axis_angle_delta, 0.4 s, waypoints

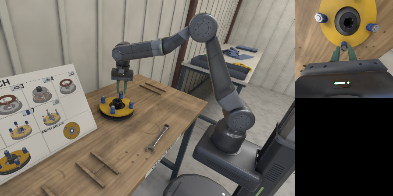R 624 181 88, 0 0 -100, 74 67 0, 25. Base. Camera 71 816 536, 45 -75 -49, -81 -57 13

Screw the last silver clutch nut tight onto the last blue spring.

position: 0.0 0.0 0.0; rotation: 0.00 0.00 1.00 53.8
base: 0.0 0.0 0.0
